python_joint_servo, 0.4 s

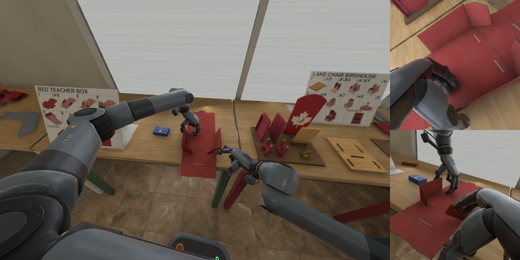R joints 11 66 -50 139 18 -33 71, 425 -44 68, 0 54 -84, 92 32 20, 94, tips 17 -9 123, 29 101 125, 6 102 124, -13 40 67. L joints 66 46 -67 76 97 -71 -40, 618 153 27, -15 27 -95, -17 94 29, 51, tips 17 -12 124, 27 -81 125, 6 -78 124, -13 -40 65. Torso joints 608. Base. Head 11 46. Camera 126 15 564, 68 14 -72, 20 -98 0
right.servo_j([0.194, 1.158, -0.871, 2.422, 0.313, -0.583, 1.245])
right.gripper.move(0.094)
right.move_thumb(0.017, -0.009, 0.123)
right.move_index(0.029, 0.101, 0.125)
right.move_middle(0.006, 0.102, 0.124)
right.move_ring(-0.013, 0.040, 0.067)
left.servo_j([1.146, 0.803, -1.164, 1.319, 1.689, -1.236, -0.696])
left.gripper.move(0.051)
left.move_thumb(0.017, -0.012, 0.124)
left.move_index(0.027, -0.081, 0.125)
left.move_middle(0.006, -0.078, 0.124)
left.move_ring(-0.013, -0.040, 0.065)
torso.move(0.608)
base.move(0.000, 0.000, 0.000)
head.move(0.200, 0.799)

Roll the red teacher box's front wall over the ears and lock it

right.servo_j([0.135, 1.379, -0.874, 2.460, 0.553, -0.415, 1.232])
right.gripper.move(0.083)
right.move_thumb(0.017, -0.004, 0.123)
right.move_index(0.028, 0.095, 0.124)
right.move_middle(0.006, 0.095, 0.124)
left.servo_j([1.142, 0.791, -1.179, 1.298, 1.677, -1.240, -0.700])
left.gripper.move(0.053)
left.move_middle(0.006, -0.082, 0.125)
